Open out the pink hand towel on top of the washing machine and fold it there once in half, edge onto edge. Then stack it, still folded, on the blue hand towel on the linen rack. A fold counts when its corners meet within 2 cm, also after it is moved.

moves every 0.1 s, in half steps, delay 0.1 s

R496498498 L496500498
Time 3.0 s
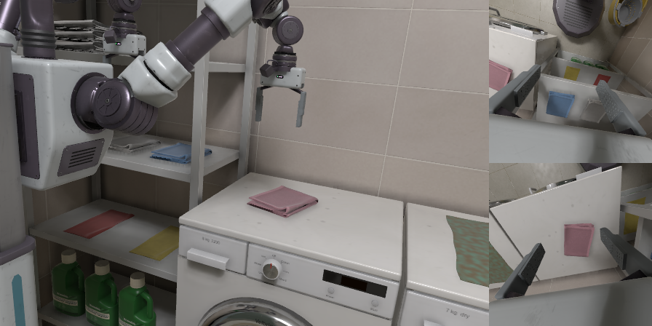C515 R526541504500600500408500539104e503465446 L419528515500600500408500539104e353449520

R497502500500498500500
R497506502500494500500
R497516507502486499500e500500510 L497498500
R498526511500478497500e503504510
R499536513500468497500
R500544517500462497500
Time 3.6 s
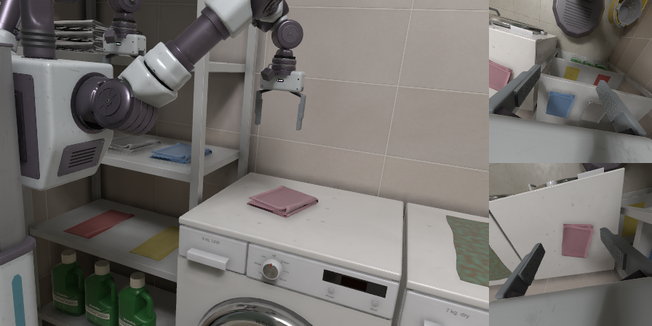C515 R526544505501600500404501529104e504466447 L419528515500600500408500539104e353449519

R500550520500460497500
R498552521500458497500
R498550521500458497500
R500548520500458497500
R500548520502458499500e521528522
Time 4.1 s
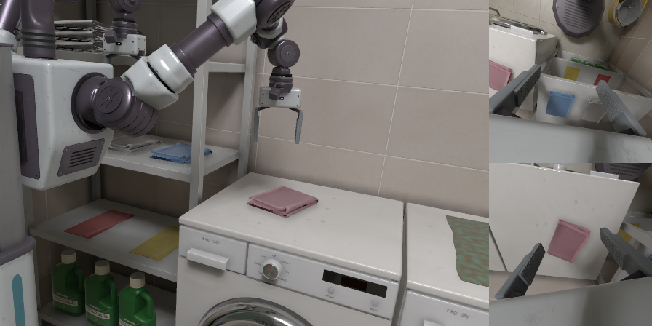C515 R527557510502600500400502495104e507470452 L419528515500600500408500539104e353449519

R500550520502460499500
R501550522502460496500
R501550522502458496500
R500548520500458497500e516528526
R498550521500458497500e522538524
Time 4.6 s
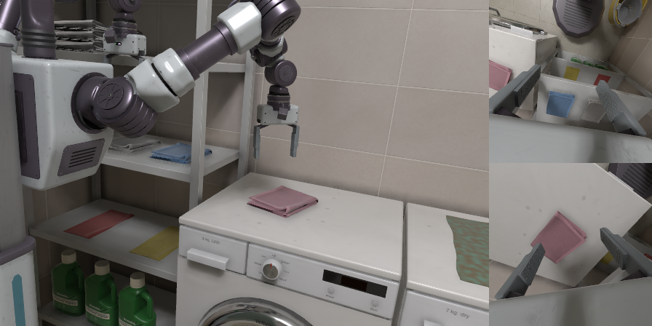C515 R527569516504600502408504461104e511476457 L419528515500600500408500539104e353449519

R500550520500458497500
R500552520502458496500
R501546519502462499500
R499540516502466499500
R499530513500474497500
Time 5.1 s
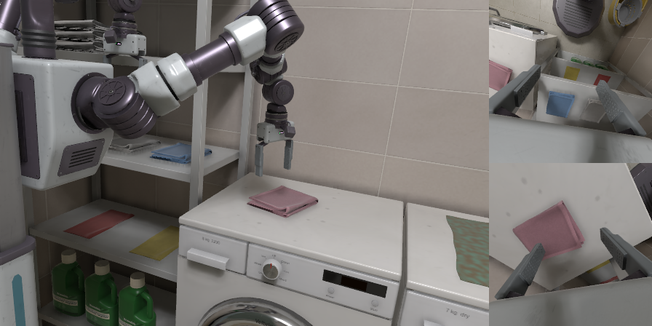C515 R528582521504600504426506433104e514482463 L419528515500600500408500539104e353449519

R497520510500482497500
R498510504502490499500
R498502501
hold
R497498500500500500500
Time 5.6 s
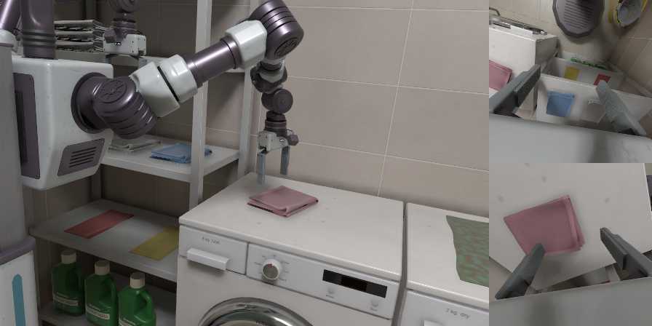C515 R528586522505600505435507425104e515484464 L419528515500600500408500539104e353449519

hold
hold
hold
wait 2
R495496496
hold
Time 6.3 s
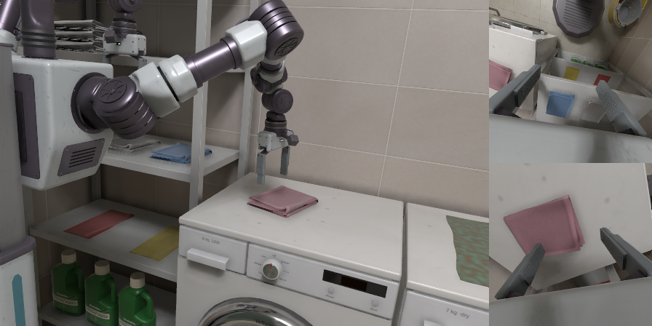C515 R528586522505600505435507425104e515484464 L419528515500600500408500539104e353449519

R495496496
hold
hold
R499498498500500500495
R497504500
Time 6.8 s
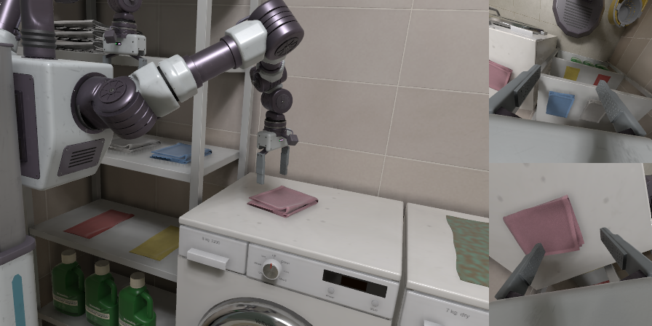C515 R528585522505600505434507425102e515483464 L419528515500600500408500539104e353449519

R497512500498500501485
R497526500
R498538501497500502479
R497546502497500502500
R497550502495500503478
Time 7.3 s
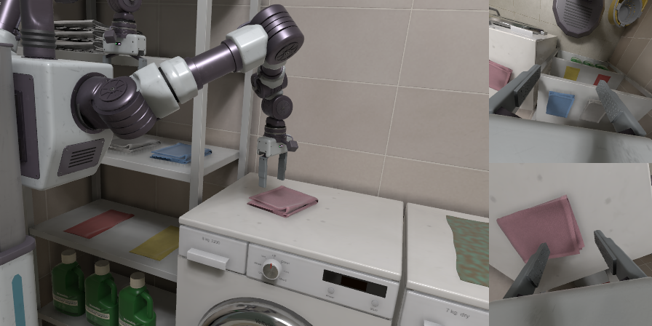C515 R528593522503600503434504425074e516487468 L419528515500600500408500539104e353449519

R497552502
R497552502498500504484
R497548502498500504500
R498544501498500504495
R497538500
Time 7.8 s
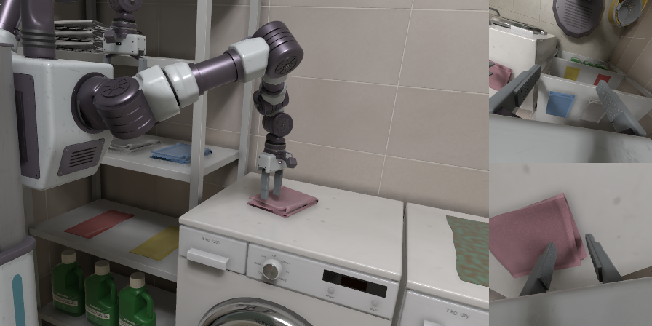C515 R528605523500600500434500425050e517495474 L419528515500600500408500539104e353449519

R497532500
R497526500
R497522500
R497516500
R497510500
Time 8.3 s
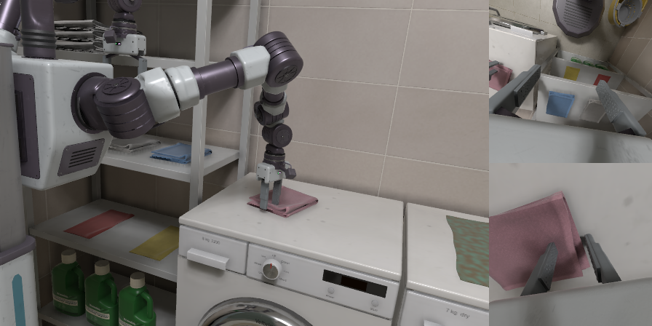C515 R528611523500600500434500425049e518499476 L419528515500600500408500539104e353449519

hold
R498504497
hold
hold
R496498498
R496492498498500501497
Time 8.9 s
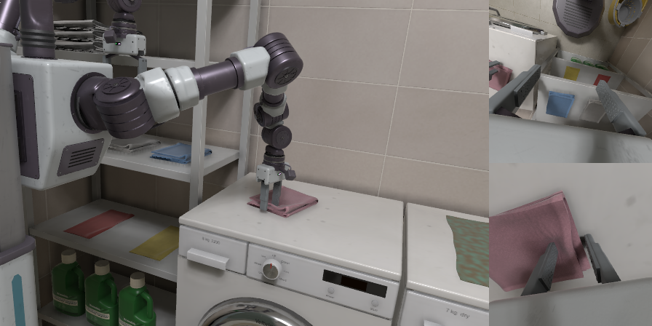C515 R528612523500600501434501425049e518499475 L419528515500600500408500539104e353449519

R499494498
R501498502500500500488
R502500503
R503500505500500500490
R505500507498500501490
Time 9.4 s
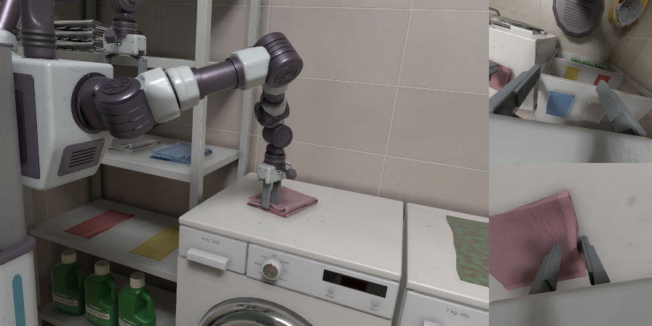C515 R529611524500600501434500425032e518499476 L419528515500600500408500539104e353449519

R506502508500500500490
R506502508500500500490
R506502508499500498490
R506500508499500498491
R506500508500500500494
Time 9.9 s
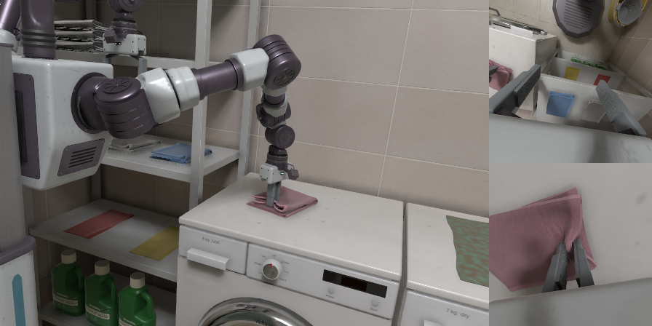C515 R530612527500600500434500425010e517500479 L419528515500600500408500539104e353449519

R502502506500500500495
hold
R498500501
hold
hold
R502484503503500498500
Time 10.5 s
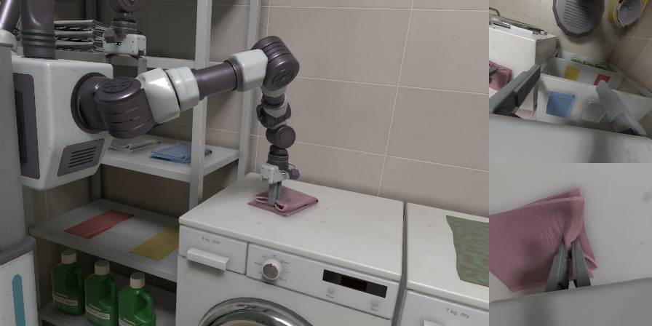C515 R531612527500600500434500425008e516501480 L419528515500600500408500539104e353449519

R507466510507500495500
R516438518510500493500
R519416523512500489500
R523402528514500488500
R523404528514500488500
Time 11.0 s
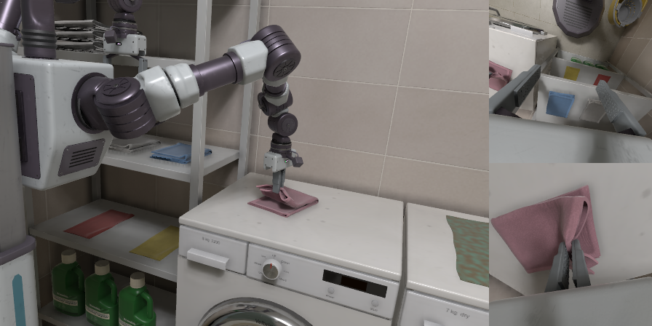C515 R535598532506599508435510425008e515492475 L419528515500600500408500539104e353449519

R518422522510500490500
R512444516507500493500
R505472507
R502488503
hold
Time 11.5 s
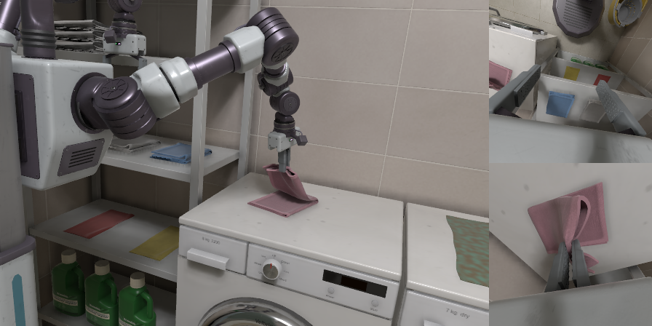C515 R538586536511599513435517426008e513487472 L419528515500600500408500539104e353449519

hold
R496498498
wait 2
R498486494502496499500
R498472487502492499500
R500450476503484498500
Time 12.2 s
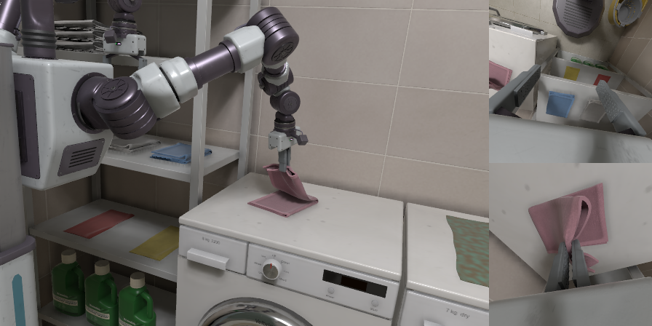C515 R538585535511598513437518424008e513485471 L419528515500600500408500539104e353449519

R501432467503478498500
R503412459505472497500
R504400453504468495500
R503392449504464495500
R503392449504462495500
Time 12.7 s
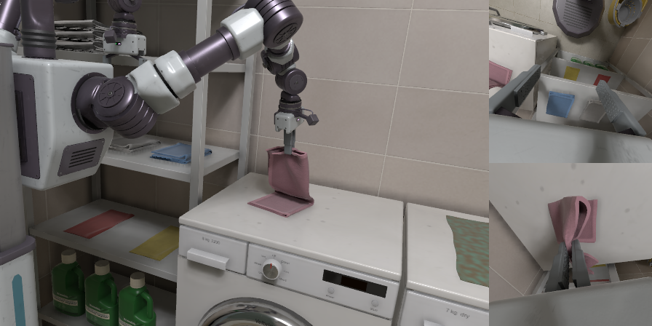C515 R540565525511597520457522413008e511475454 L419528515500600500408500539104e353449519

R506398447502462496500
R506408447500462497500
R509424444497462495500
R512440445494462495500e480478472
R515454442491462494500e488488484
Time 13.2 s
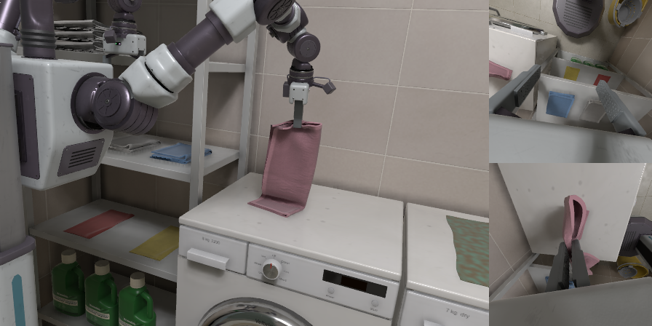C515 R542544513507597522487523404007e506467441 L419528515500600500408500539104e353449520

R515462442489462495500e491490491
R515464442487460495500e492492496
R514464441487460495500e487486502
R514466441487460495500e480482507
R516466440487460495500
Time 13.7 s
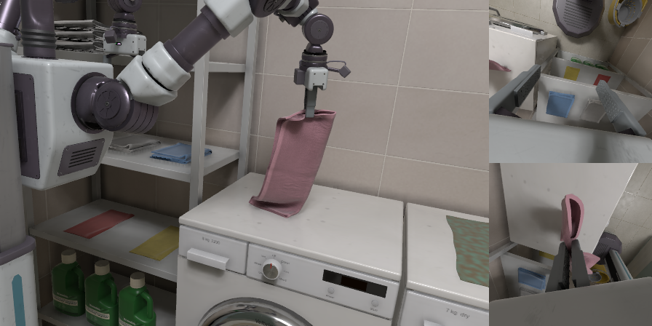C515 R547536499505599515519514403007e503464438 L419528515500600500408500539104e353449520

R516466440485460493500
R517464441488460494500
R517464441488460494500
R519466440488460494500e482486516
R525468445487462492500e495496521
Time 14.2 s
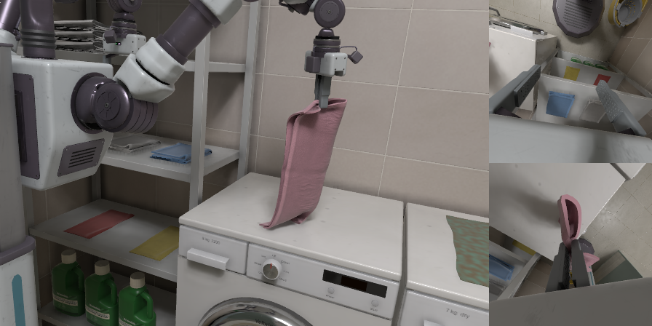C515 R551528485506600507550503413007e496458440 L419528515500600500408500539104e353449519

R536472450487462492500e508506529
R551476458486462490500e516512543
R564480466486462488500e522522555
R579484476487462485500e529530565
R590486482486462483500e533542577
